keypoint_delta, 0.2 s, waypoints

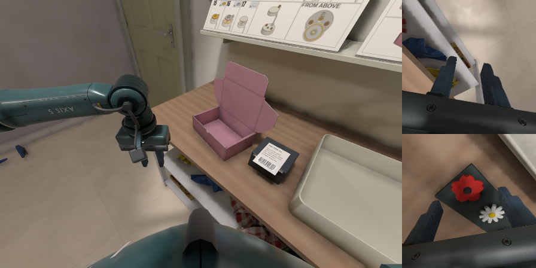R 745 389 -38, 20 98 4, -22 1 98, 79. L -136 347 256, -2 100 0, -100 -2 0, 35. Base. Head 0 43. Camera 468, 0 68 73, 100 0 0

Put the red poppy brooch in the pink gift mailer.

R513523499499500504501500496 L500500500496500500505500500 B500500500
